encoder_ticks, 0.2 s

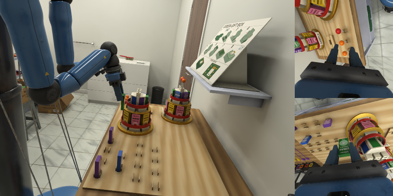R joints -45 2 120 -15 -111 50, 383 16 225, 29 -4 -96, 20 98 2, 35. L joints 53 -3 106 36 -101 2, 384 408 152, 46 -35 -81, -59 56 -58, 36. Torso joints 838. Base. Camera 339 -821 523, 20 92 -33, 98 -17 11
1532,2073,3413,1882,781,2618,35,2655,2016,3253,2460,900,2074,36,838,0,0,2048

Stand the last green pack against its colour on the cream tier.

1485,2154,3356,1869,761,2656,33,2655,2016,3252,2460,900,2074,36,838,0,0,2048
